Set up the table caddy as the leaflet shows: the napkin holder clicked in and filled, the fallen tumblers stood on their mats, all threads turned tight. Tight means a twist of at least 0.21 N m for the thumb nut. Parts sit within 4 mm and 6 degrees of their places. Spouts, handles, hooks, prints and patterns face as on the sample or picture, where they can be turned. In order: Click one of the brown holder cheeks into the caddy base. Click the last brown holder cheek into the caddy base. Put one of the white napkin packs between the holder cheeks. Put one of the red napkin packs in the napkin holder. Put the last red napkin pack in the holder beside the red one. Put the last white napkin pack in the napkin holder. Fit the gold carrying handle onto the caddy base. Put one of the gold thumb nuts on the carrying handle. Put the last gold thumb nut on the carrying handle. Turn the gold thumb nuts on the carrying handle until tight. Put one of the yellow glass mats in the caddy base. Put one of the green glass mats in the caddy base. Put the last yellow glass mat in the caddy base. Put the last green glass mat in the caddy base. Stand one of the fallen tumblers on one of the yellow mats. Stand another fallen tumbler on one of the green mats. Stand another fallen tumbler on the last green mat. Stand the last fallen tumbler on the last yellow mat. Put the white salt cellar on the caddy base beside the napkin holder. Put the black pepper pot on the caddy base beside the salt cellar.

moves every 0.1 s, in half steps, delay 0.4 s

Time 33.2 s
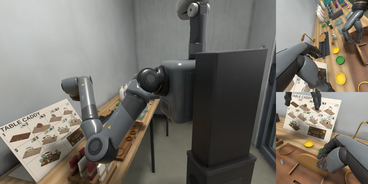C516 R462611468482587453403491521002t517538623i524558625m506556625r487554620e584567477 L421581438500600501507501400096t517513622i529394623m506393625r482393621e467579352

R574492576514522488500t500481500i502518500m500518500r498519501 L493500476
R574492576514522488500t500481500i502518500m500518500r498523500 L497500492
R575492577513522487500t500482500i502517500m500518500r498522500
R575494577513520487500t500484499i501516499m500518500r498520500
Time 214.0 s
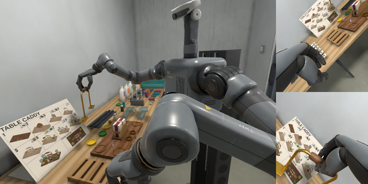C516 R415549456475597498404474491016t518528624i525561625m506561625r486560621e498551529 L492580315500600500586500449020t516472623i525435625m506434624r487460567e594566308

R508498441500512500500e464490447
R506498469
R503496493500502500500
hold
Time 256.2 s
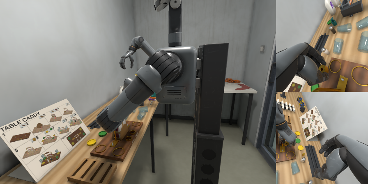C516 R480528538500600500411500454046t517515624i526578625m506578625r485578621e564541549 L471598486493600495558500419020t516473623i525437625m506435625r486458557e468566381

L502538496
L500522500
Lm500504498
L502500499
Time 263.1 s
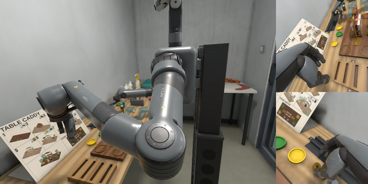C516 R435622510495598480400496505041t517518624i526575624m506576624r487540567e552576524 L428579375503600499546498411034t517479623i526428625m506428625r487460567e509548309

hold
R502514503
R505530507
R505538504
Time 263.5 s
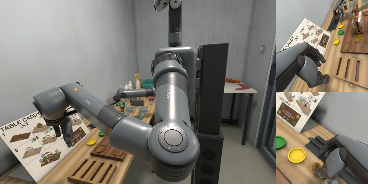C516 R435622510495598480400496505041t517518624i526575624m506576624r487540567e552576524 L427580371500600500547500412034t517479623i526428625m506428625r487460567e515549309

R501536502
R500534500
R499530498
R502518499
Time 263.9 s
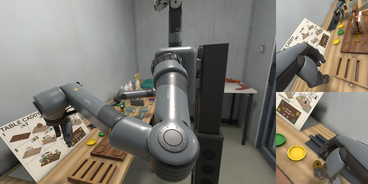C516 R436626511495598480400496505041t517518624i526575624m506576624r487540567e552576524 L427580371500600500547500412034t517479623i526428625m506428625r487460567e515549309

hold
hold
Rt500503500i500499500m500498500
Rt500505500i500496500m500495500
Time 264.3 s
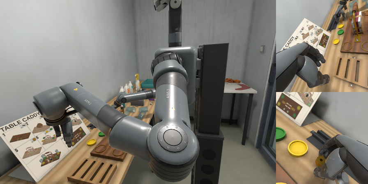C516 R436633511495598479400496505041t517518624i526575624m506576624r487540567e552577522 L427580371500600500547500412034t517479623i526428625m506428625r487460567e515549309

Rt500505500
Rt500504500i500496500m500495500
Rt500504500i500497500m500495500
Rt500504500i500497500m500495500
Rt500504500i500497500m500495500
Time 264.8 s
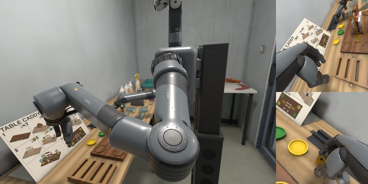C516 R436633511495598480400496505037t517520624i526574624m506574624r487540567e552577522 L427580371500600500547500412034t517479623i526428625m506428625r487460567e515549309

Rt500504500i500497500m500495500
Rt500504500i500497500m500495500
Rt500499500i500497501m500501500
Rt500499500i500499501m500501500
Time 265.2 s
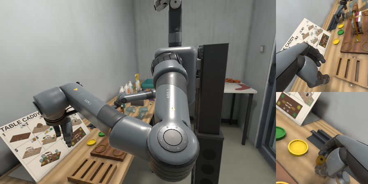C516 R436633511495598480400496505027t517525624i526570624m506568624r487540567e552577522 L427580371500600500547500412034t517479623i526428625m506428625r487460567e515549309

Rt500505499m500498499r500500499
Rt501509498i500499499m500495499r500500497
Rt501506499i500500499m500497499
Ri500498499m500497499r500500497
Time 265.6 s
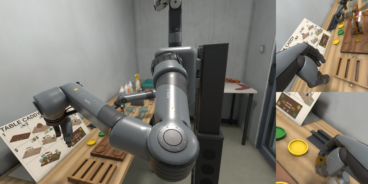C516 R436633511495598480400496505022t517527624i525567625m506564625r487540567e552577522 L427580371500600500547500412034t517479623i526428625m506428625r487460567e515549309

Rt500505499r500500497
Ri500497499m500496499r500500497
Rt500506499r500500497
hold
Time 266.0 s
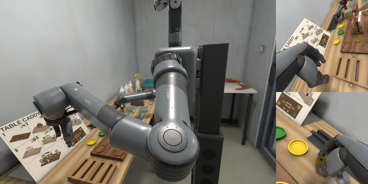C516 R436633511495598480400496505020t517529624i525567625m506564625r487540565e552577522 L427580371500600500547500412034t517479623i526428625m506428625r487460567e515549309

R500498500r500501498
R500482500
R499464498500498500500r500501498
R495460489498490501500t500507498
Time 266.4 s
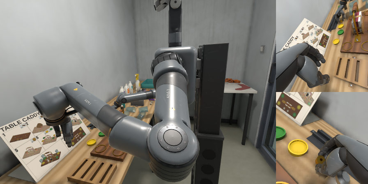C516 R436633511495598480400496505020t517528624i525567624m506563625r487540561e552577522 L427580371500600500547500412034t517479623i526428625m506428625r487460567e515549309

R490468478497480502500r500501499
R485478464497470502500t500508498i500497500r500501499
R486486454498464501500m500495498r500501499
R487490446498462501500
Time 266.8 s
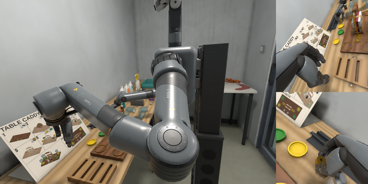C516 R436629511495598480400496504020t517528624i525567624m506563625r487541559e552577523 L427580371500600500547500412034t517479623i526428625m506428625r487460567e515549309

R488490443498462501500
R491490438498462501500
R495488436498462501500
R496490435500462500500
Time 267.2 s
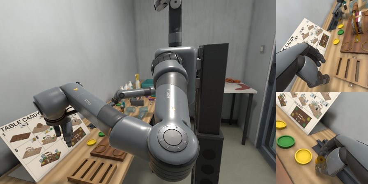C516 R433624504498597477401494484020t517529624i525567625m506564625r486543558e547573527 L427580371500600500547500412034t517479623i526428625m506428625r487460567e515549309

R497490432500462500500
R501492431500462500500
R504492432500462500500
R507492432502462499500
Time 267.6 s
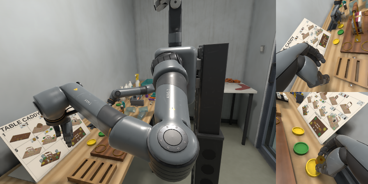C516 R431622491504597477410494457019t517529624i525567625m506563625r486543557e539571527 L427580371500600500547500412034t517479623i526428625m506428625r487460567e515549309

R509492431502462499500
R513492430500462500500
R514492432500462500500
R516494435499462498500
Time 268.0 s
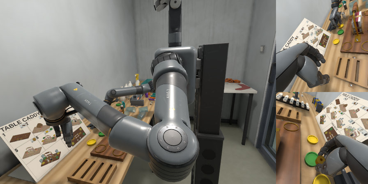C516 R432621476510597479425494434019t517529624i525567625m506563625r486543557e530569525 L427580371500600500547500412034t517479623i526428625m506428625r487460567e515549309

R519494436499462498500
R521494439500462500500
R523492441500462500500
R524492443500462500500
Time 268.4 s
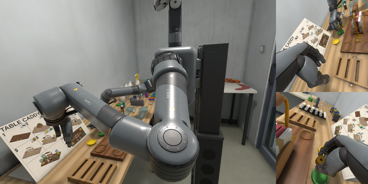C516 R434619462516597484447495415019t517529624i525567625m506563625r486543557e521568520 L427580371500600500547500412034t517479623i526428625m506428625r487460567e515549309

R525492444500462500500
R527492448500462500500
R529492451500462500500
R530492455500462500500
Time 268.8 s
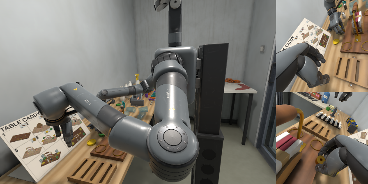C516 R438618448520597489473495404019t517529624i525567625m506563625r486543557e513566514 L427580371500600500547500412034t517479623i526428625m506428625r487460567e515549309

R532492461500462500500
R531490467498462501500
R532492473499462503500
R532492480501464502500
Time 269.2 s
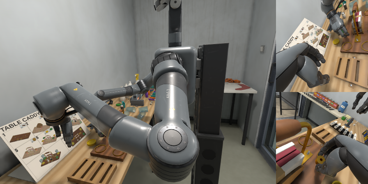C516 R444616437522597495502495400019t517529624i525567625m506563625r486543557e507565507 L427580371500600500547500412034t517479623i526428625m506428625r487460567e515549309

R531498486501466502500
R520512494501478502500
R511526498500490500500
R503522501
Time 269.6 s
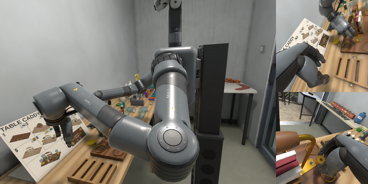C516 R451615430522598501530495405019t517529624i525567625m506563625r486543557e502563501 L427580371500600500547500412034t517479623i526428625m506428625r487460567e515549309

hold
hold
hold
hold
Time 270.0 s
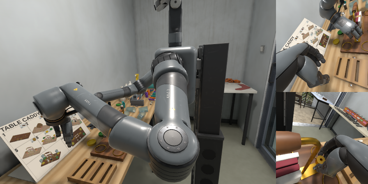C516 R455617428520598506546496411019t517529624i525567625m506563625r486543557e501563498 L427580371500600500547500412034t517479623i526428625m506428625r487460567e515549309

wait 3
R498510504499500503500
R497520507498500504500
R499522506
R499518503
R500516500
